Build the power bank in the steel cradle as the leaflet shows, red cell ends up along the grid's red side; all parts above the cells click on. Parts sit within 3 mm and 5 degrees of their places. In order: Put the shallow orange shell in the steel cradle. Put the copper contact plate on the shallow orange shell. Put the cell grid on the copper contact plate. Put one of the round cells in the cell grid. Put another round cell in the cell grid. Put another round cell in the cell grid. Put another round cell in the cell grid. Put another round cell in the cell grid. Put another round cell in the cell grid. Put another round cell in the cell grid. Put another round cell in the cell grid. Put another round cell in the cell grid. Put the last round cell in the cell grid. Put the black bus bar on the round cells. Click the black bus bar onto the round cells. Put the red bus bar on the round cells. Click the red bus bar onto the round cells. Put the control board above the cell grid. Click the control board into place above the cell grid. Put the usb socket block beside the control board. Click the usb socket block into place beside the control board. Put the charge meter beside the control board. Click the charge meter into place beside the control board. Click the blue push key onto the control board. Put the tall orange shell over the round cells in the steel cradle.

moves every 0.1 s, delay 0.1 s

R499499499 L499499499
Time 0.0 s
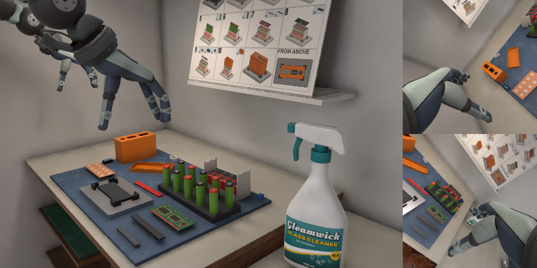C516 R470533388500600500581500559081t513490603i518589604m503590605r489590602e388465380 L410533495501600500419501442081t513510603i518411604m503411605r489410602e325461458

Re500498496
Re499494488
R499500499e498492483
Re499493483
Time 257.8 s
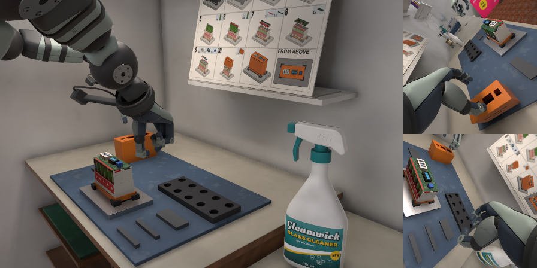C516 R478553401500600501542499591011t515523590i515557592m505536562r492534555e464488308 L445564503500600499431501572057t513495604i520426605m505424605r492466556e376506477

R524491474500487500500e503517475 L499507503501505499500
R516493481499491500500e502511486 L499501500
R507496490499495499500 L498499499500500500500
hold
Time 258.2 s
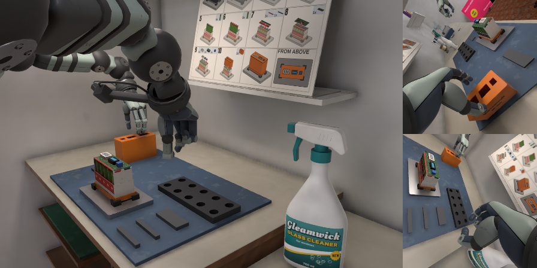C516 R487550391499600500527500596011t515523590i515557592m505536562r492534555e464493300 L446567505501600500436501577058t513496604i520425605m505425605r492466556e377508477

hold
R499500500500500500500
hold
L499499499
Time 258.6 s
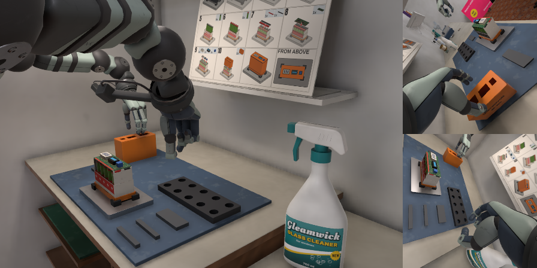C516 R487550390500600500525500597011t515523590i515557592m505536562r492534555e464493299 L446567505501600500436500577058t513496604i520425605m505425605r492466556e378508477

R499499500
hold
R498499500
hold
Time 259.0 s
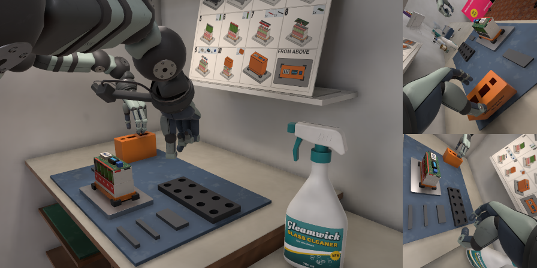C516 R487550390500600500525500597011t515523590i515557592m505536562r492534555e464493300 L446567505501600500436500577058t513496604i520425605m505425605r492466556e378509477

hold
hold
L499506499
L499514499
L499518499
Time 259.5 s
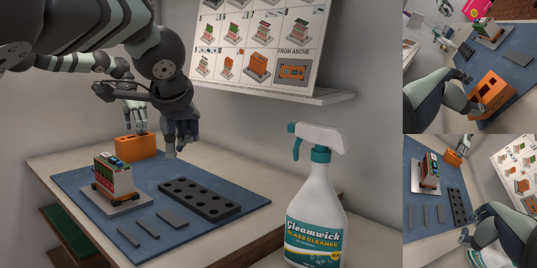C516 R487550390500600500525500597011t515523590i515557592m505536562r492534555e464493300 L446568505501600500436500577058t513496604i520425605m505425605r492466556e378509477

L499519499t500497500i500503500m500502500
L499517499t500494500i500506500m500505500
L499513499i500506500
L499508499t500495500i500506500m500505500
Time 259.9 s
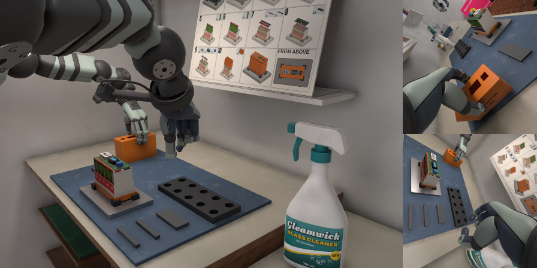C516 R487550390500600500525500597011t515523590i515557592m505536562r492534555e464493300 L446577505500600500436500577054t513494604i520428605m505427605r492466556e378513478

L498505498t500501500i500501500m500505500
Lm500505500
L499501499t500492500i500504500m500502500r500500499
Lt501482498i500508500m500505499r500500497
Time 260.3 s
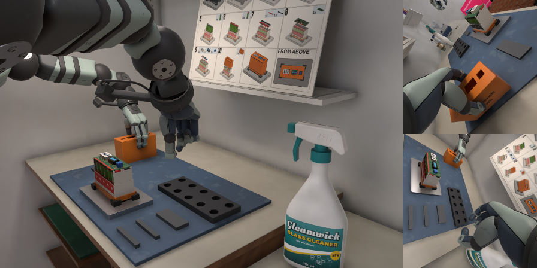C516 R487550390500600500525500597011t515523590i515557592m505536562r492534555e464493300 L446579505501600500436501577050t513493604i520431605m505431605r492466555e379514478

Lt502475496i499511499m500508498
L498500499500499500500m500509498
L498496499t502476496i499512499m500510498r500500498
L499490498500498500500r500500498
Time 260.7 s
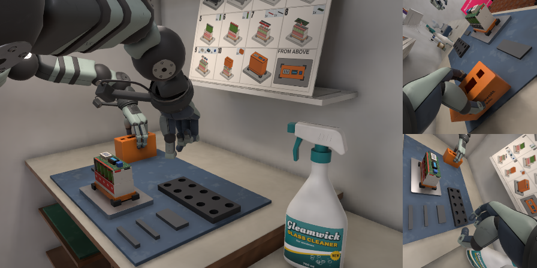C516 R487550390500600500525500597011t515523590i515557592m505536562r492534555e464493300 L446579505501600500435501576047t513491604i520432605m505431605r492466553e378514478

L499483496500494500500r500500498
L499479494500490500500r500500498
L499476487501487500500
L499474480501485500500r500500498
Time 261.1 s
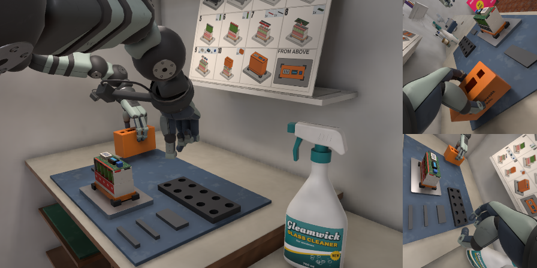C516 R487550390500600500525500597011t515523590i515557592m505536562r492534555e464493300 L446570502501600501425500566047t513491604i520432605m506431605r492466550e372505478

L500476475501483500500e475478499
L501480473501483500500e477484499
L501482471501483500500r500499498e480486498
L501484470501483500500e483487497
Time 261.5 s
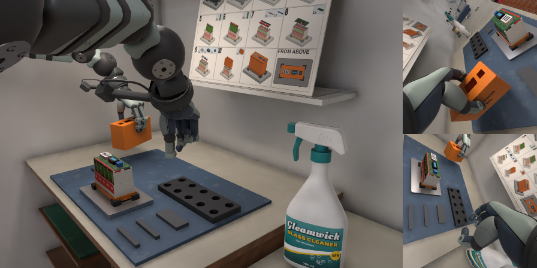C516 R487550390500600500525500597011t515523590i515557592m505536562r492534555e464493300 L446562492501600502412500548047t513491604i520432605m506431605r492466549e363498478

L501485469501483501500e487488496
L501486468501483501500
L501487468501483500500r500499499
L502487469501483500500
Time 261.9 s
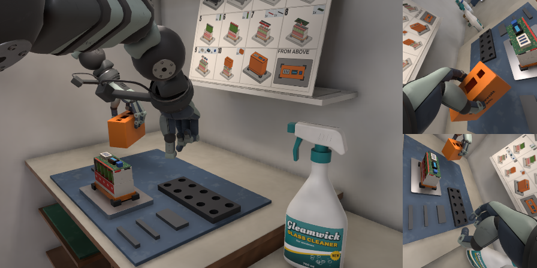C516 R487550390500600500525500597011t515523590i515557592m505536562r492534555e464493300 L446556479499600504403498523047t513491604i520432605m506431605r492465547e356492476

L502486469501483501500
L501486469501483501500
L501487469501483501500
L501487469500483501500
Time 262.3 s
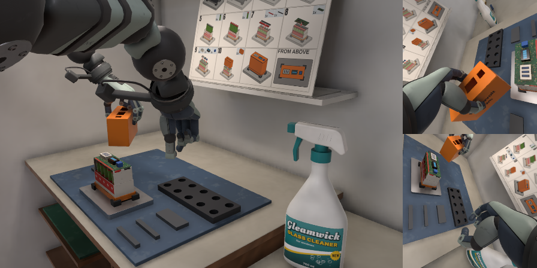C516 R487550390500600500525500597011t515523590i515557592m505536562r492534555e464493300 L447550465497600505400497497047t513491604i520432605m506431605r492464546e356485471

L501487468500483501500
L501487468501483501500
L502488469501483501500
L501491469500483501500
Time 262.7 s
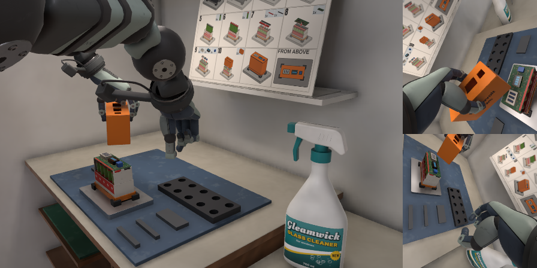C516 R487550390500600500525500597011t515523590i515557592m505536562r492534555e464493300 L447544449494600505405496468047t513491604i520432605m506431605r492464546e364474458

L501497468500483501500
L501504470500483501500
L500510478500485500500
L500515487500488500500
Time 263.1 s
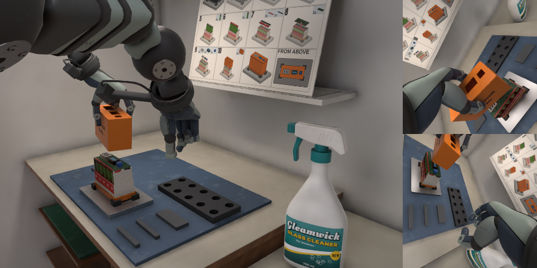C516 R487550390500600500525500597011t515523590i515557592m505536562r492534555e464493300 L448546436492600503416495446047t513491604i520432605m506431605r492464546e373470446

L499515495500492501500
L498511499500494500500e512506498
L498505500
L498501500500499500500
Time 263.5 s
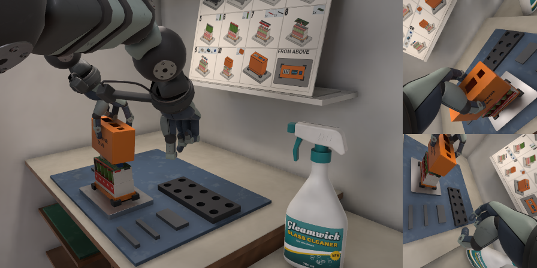C516 R487550390500600500525500597011t515523590i515557592m505536562r492534555e464493300 L448551435492600502422495438047t513491604i520432605m506431605r492464546e378471444

hold
hold
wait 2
L498499501
L497499502
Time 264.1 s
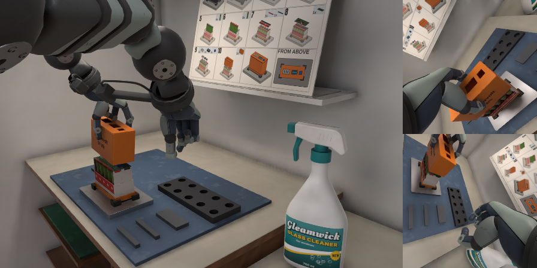C516 R487550390500600500525500597011t515523590i515557592m505536562r492534555e464493300 L448551435491600502422494438047t513491604i520432605m506431605r492464546e378471443

hold
hold
hold
L498504500500501499500
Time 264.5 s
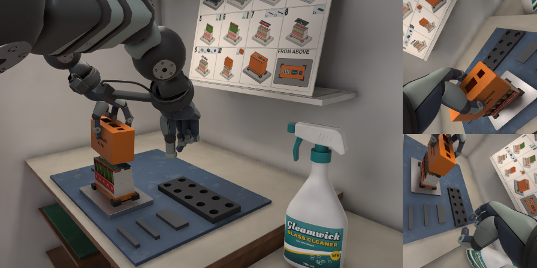C516 R487550390500600500525500597011t515523590i515557592m505536562r492534555e464493300 L448551435491600502422494438047t513491604i520432605m506431605r492464546e378471444

L497509500499501498500
L497510501
L497508501
L497505502
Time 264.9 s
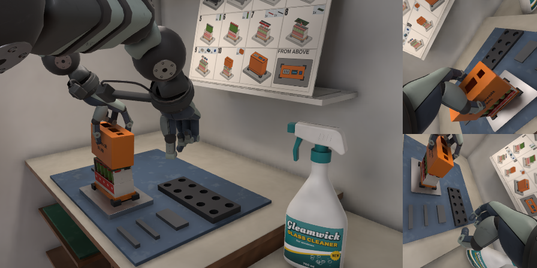C516 R487550390500600500525500597011t515523590i515557592m505536562r492534555e464493300 L447554435493600501421495438047t513491604i520432605m506431605r492464546e379473446

L496503503
L495503504497500497500
L495504504494500495500
L496505503495500496500
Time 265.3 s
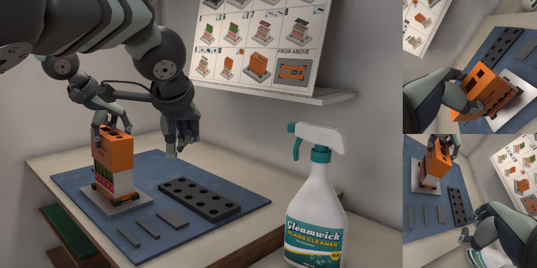C516 R487550390500600500525500597011t515523590i515557592m505536562r492534555e464493300 L446556436495600498421495439047t513491604i520432605m506431605r492464546e376474450

L498507501
L500510500
L500513499
L499511499
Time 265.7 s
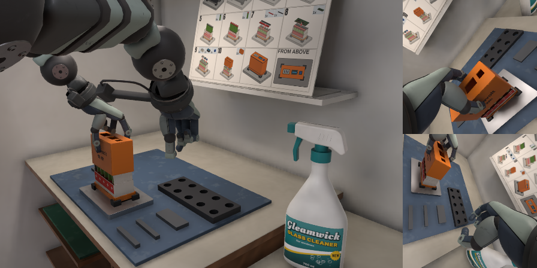C516 R487550390500600500525500597011t515523590i515557592m505536562r492534555e464493300 L446560437498600495421495439047t513491604i520432605m506431605r492464546e378476452

L498507500
L497504500
L497502499
L497501498501500498500
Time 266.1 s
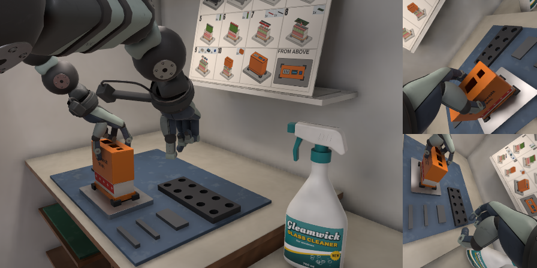C516 R487550390500600500525500597011t515523590i515557592m505536562r492534555e464493300 L446564437498600495421495439047t513491604i520432605m506431605r492464546e379477452

L497502498503500497500
L497502498503500497500
L498502499502500498500
hold
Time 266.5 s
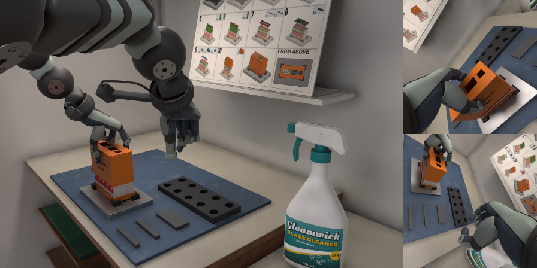C516 R487550390500600500525500597011t515523590i515557592m505536562r492534555e464493300 L446565436501600498421500439047t513491604i520432605m506431605r492464546e380476451

hold
L498500501
L498500500500500499500
L498499500
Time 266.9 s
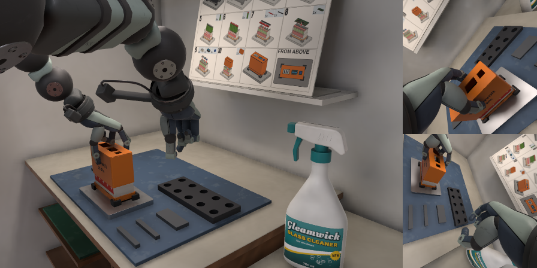C516 R487550390500600500525500597011t515523590i515557592m505536562r492534555e464493300 L446565436502600499421501439047t513491604i520432605m506431605r492464546e380477450

hold
hold
hold
L499506500
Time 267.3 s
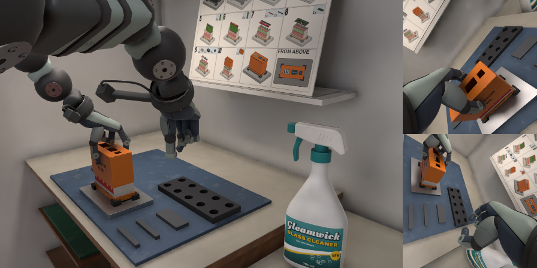C516 R487550390500600500525500597011t515523590i515557592m505536562r492534555e464493300 L445565436503600499421501439047t513491604i520432605m506431605r492464546e380476450

L499512500501499500500
L499512500
L499509500
L498508500
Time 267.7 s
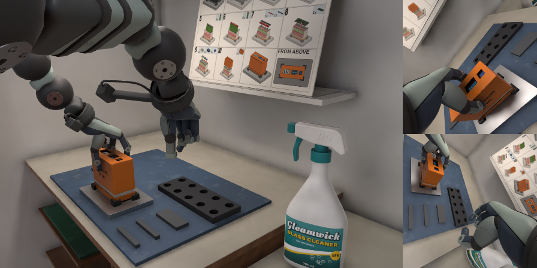C516 R487550390500600500525500597011t515523590i515557592m505536562r492534555e464493300 L446570436502600500422502438047t513491604i520432605m506431605r492464546e383478450

L498508500
L498509500
L498512500
L498514500e508510505
